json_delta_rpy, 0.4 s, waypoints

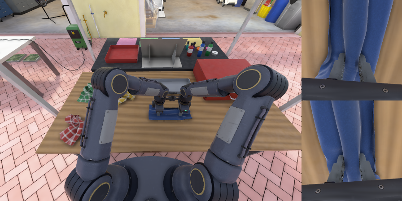R 474 -209 22, 0 0 -100, 100 0 0, 26. L 473 -55 24, 0 0 -100, -100 0 0, 25. Base. Head 0 52. Camera 49 -1 693, 62 0 -78, 0 -100 0

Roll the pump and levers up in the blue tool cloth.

{"right": {"position": {"x": -0.1, "y": 0.4, "z": 0.1}, "rotation": {"roll": 0.1, "pitch": 0.0, "yaw": 0.0}, "grip": 0.38}, "left": {"position": {"x": 0.1, "y": -0.4, "z": 0.3}, "rotation": {"roll": -0.4, "pitch": 0.1, "yaw": 0.0}, "grip": 0.36}, "base": {"forward": 0.1, "left": 0.2, "turn_left": 0.0}}
